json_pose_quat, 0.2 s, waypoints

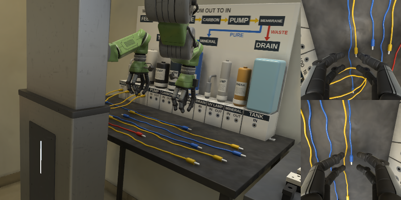R 433 -37 91, 0 4 -100, 100 0 0, 29, tips 19 -22 147, 18 22 146, -18 22 147, -18 -22 146. L 435 232 112, 0 -2 -100, -100 9 0, 28, tips 19 22 147, 18 -22 146, -18 -22 146, -18 22 146. Base. Camera -498 -632 351, 75 63 -21, 65 -75 9
{"right": {"position": [0.433, -0.037, 0.091], "rotation": [0.012, -0.707, -0.707, -0.015], "gripper": 0.029, "thumb": [0.019, -0.022, 0.147], "index": [0.018, 0.022, 0.146], "middle": [-0.018, 0.022, 0.147], "ring": [-0.018, -0.022, 0.146]}, "left": {"position": [0.435, 0.232, 0.112], "rotation": [0.006, 0.676, -0.737, 0.007], "gripper": 0.028, "thumb": [0.019, 0.022, 0.147], "index": [0.018, -0.022, 0.146], "middle": [-0.018, -0.022, 0.146], "ring": [-0.018, 0.022, 0.146]}, "base": [0.000, 0.000, 0.000]}

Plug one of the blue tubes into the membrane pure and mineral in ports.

{"right": {"position": [0.435, -0.032, 0.091], "rotation": [0.010, -0.707, -0.707, -0.012], "gripper": 0.028, "thumb": [0.019, -0.023, 0.147], "index": [0.018, 0.023, 0.147], "ring": [-0.018, -0.023, 0.146]}, "left": {"position": [0.437, 0.237, 0.110], "rotation": [0.008, 0.675, -0.737, 0.009], "index": [0.018, -0.023, 0.146]}, "base": [0.000, 0.001, 0.001]}
